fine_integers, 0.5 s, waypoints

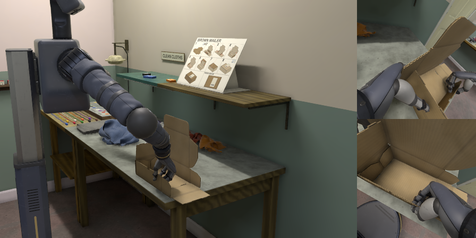R 374 -161 43, -40 26 -88, 91 23 -34, 0, tips 16 37 123, 20 50 125, 5 52 122, -11 54 119, -27 51 109. L 445 33 103, -29 -78 -55, -96 20 22, 94, tips 16 8 124, 21 -101 125, 4 -102 125, -13 -101 122, -28 -101 104. Base. Camera -126 -1492 651, 40 89 -24, 91 -41 0
37433,-16114,4254,-16971,-20316,749,0,1557,3720,12269,1992,4984,12459,504,5165,12208,-1147,5423,11942,-2687,5130,10874,44529,3285,10263,14957,-16273,5405,9412,1624,766,12446,2113,-10141,12501,369,-10150,12511,-1262,-10139,12182,-2766,-10062,10433,0,0,0

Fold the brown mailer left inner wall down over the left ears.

37351,-16163,3558,-16944,-20257,934,0,1946,6814,10678,1949,3190,11559,503,4832,12063,-1147,5405,11934,-2688,5114,10868,44245,1673,9176,18179,-12747,8597,9384,1624,766,12346,2135,-10126,12523,375,-10113,12517,-1258,-10154,12180,-2754,-10027,10389,12,0,2
